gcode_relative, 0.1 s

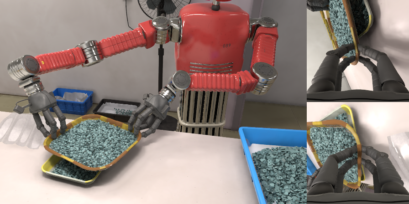R 590 -614 67, 28 38 -88, -45 -76 -47, 0, tips 18 -6 146, 18 8 146, -18 8 146, -18 -6 145. L 572 -347 61, 51 -65 -56, -29 49 -82, 0, tips 19 3 144, 18 -12 147, -18 -12 147, -18 6 146. Camera 1360 -308 609, -88 2 -48, 2 100 1

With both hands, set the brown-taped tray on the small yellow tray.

T1 G91 G1 X-2.2 Y-5.8 Z-5.8
T2 G91 G1 X0.0 Y-5.2 Z-5.8 A-0.7 B-0.6 C-0.3 S0.0
